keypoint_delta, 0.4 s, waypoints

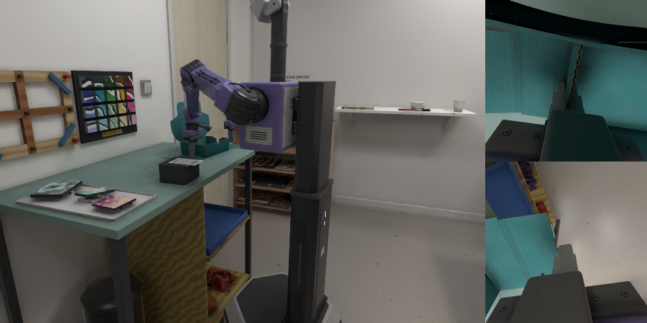R -66 361 1867, 0 100 0, 49 0 87, 0. L -248 364 1539, 0 100 0, 49 1 87, 7. Base. Camera 383, 0 26 97, 100 0 0

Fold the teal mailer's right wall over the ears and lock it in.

R494514491501500501501500501 L498507501499500492505500504 B500500500
